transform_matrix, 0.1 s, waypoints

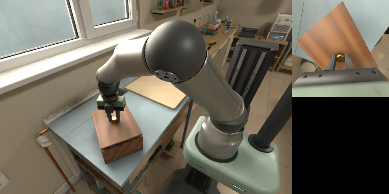R 190 -419 130, 0 -1 -100, -49 87 -1, 27. Base. Camera 515 -13 625, -66 -46 -60, -57 82 -1
matrix: -0.869 -0.494 0.003 0.190 -0.494 0.869 -0.005 -0.419 0.000 -0.006 -1.000 0.130; gripper: 0.027
base: 0.000 0.000 0.000

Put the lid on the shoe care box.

matrix: -0.866 -0.500 0.003 0.190 -0.500 0.866 -0.003 -0.419 -0.001 -0.004 -1.000 0.120; gripper: 0.017
base: -0.001 0.000 0.000
